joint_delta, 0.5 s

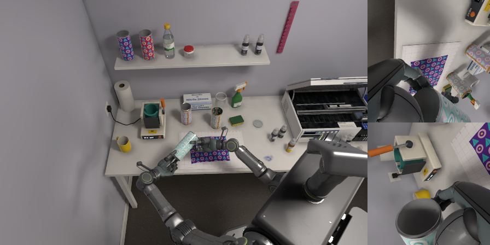R joints 6 -1 100 48 -43 93, 674 -101 252, 53 80 28, 65 -17 -74, 81, tips 18 8 148, 28 106 149, 8 107 149, -12 48 78, -26 47 71. L joints 31 5 68 73 -84 95, 681 7 235, -2 -97 24, -10 24 97, 62, tips 18 -20 148, 29 -98 149, 7 -102 149, -12 -51 67, -26 -49 60. Torso joints 858. Camera 114 465 1446, 45 -43 -79, -72 -70 -3

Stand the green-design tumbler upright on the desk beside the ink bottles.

R501498500496499502490t500501500i500491500m500490500r500500500l500500500 L500500499503501499485t504454486i498525496m499526494r500500500l501501501
